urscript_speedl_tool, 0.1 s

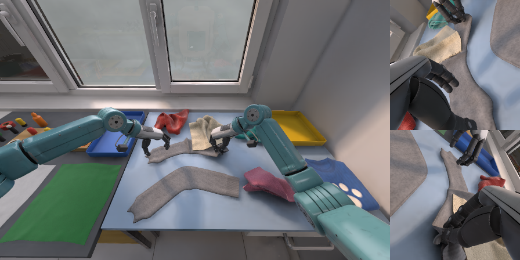R 99 469 387, 0 100 0, -94 0 34, 0, tips 17 39 125, 23 52 126, 6 52 125. L -158 468 381, 0 100 0, -87 0 -49, 62, tips 15 -8 125, 21 -85 125, 4 -85 125. Base. Head 0 43. Camera 1219, 0 68 73, 100 0 0

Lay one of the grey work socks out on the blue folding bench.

speedl(in_tool([0.000, 0.000, 0.000, 0.00, 0.00, 0.00]), a=5) # right
rq_move(255) # right
set_thumb([0.000, 0.000, 0.000]) # right
set_index([0.000, 0.000, 0.000]) # right
set_middle([0.000, 0.000, 0.000]) # right
speedl(in_tool([-0.012, -0.011, 0.003, 0.00, 0.01, 0.12]), a=5) # left
rq_move(89) # left
set_thumb([0.000, 0.000, 0.000]) # left
set_index([0.000, 0.000, 0.000]) # left
set_middle([0.000, 0.000, 0.000]) # left
set_base([0.000, 0.000, 0.00])
set_head([0.00, 0.00])
